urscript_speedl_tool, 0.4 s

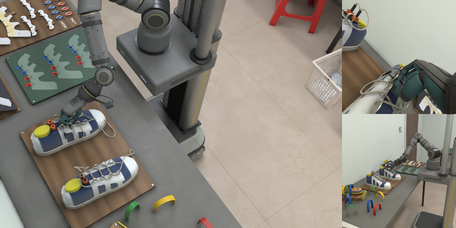R -250 1199 729, -28 93 -24, -75 -37 -55, 0, tips 15 32 90, 16 45 91, 6 38 52. Base. Camera 2103, 8 83 55, 100 -9 0

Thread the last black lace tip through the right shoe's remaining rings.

speedl(in_tool([0.003, -0.001, 0.004, 0.00, 0.03, 0.00]), a=5)
rq_move(255)
set_thumb([-0.001, -0.016, 0.006])
set_index([-0.002, 0.022, 0.010])
set_middle([0.000, 0.000, 0.000])
set_base([0.000, 0.000, 0.000])
